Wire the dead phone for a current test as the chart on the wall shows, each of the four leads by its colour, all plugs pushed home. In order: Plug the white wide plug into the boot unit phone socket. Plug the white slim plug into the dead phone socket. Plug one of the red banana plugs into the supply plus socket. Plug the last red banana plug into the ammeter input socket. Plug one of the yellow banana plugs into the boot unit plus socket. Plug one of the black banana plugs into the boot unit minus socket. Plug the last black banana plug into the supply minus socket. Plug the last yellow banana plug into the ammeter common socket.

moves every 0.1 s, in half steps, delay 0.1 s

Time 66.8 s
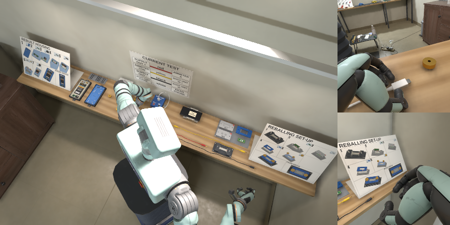C562 R604836315501572569600495504010t515523590i515556592m505537562e539812222 L432902464443581517528500596011t515477591i514444592m506464563e435810452

Li500499500
L500502500500500498500
Lt499500500
Li499498501
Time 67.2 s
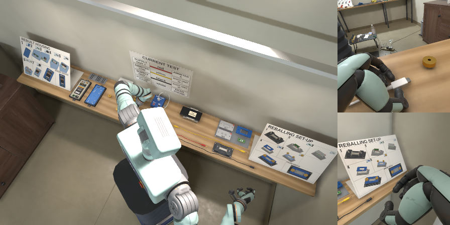C562 R604836314501572569600495504010t515523590i515556592m505537562e539812222 L432903464444581517528500596011t515477590i515445591m506464563e435810452

Lt499497500i500501501
Lt499495500i500504501
hold
Li500504500
Li500505500
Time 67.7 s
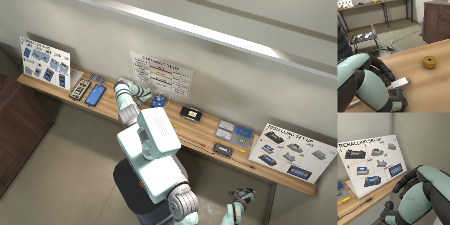C562 R604836314501572569600495504010t515523590i515556592m505537562e539812222 L432903464444581517528500596006t515474590i515447591m506464563e435810452

hold
Lt500503500i500501500
Lt500501499i500501499m500500499
Lt500498498i501503498m500500497
